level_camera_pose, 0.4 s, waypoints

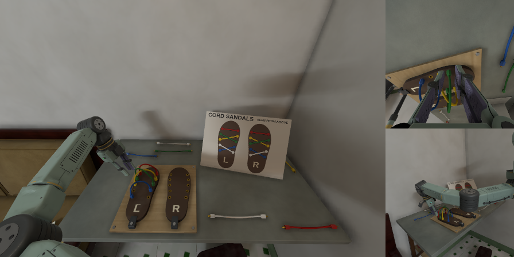R -301 521 456, 34 94 -3, 28 -7 96, 23. Base. Camera 609, 0 54 84, 100 0 0
R425630364534594497528493596023 B500500500

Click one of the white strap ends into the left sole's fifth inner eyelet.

R429619371525597500570482570023
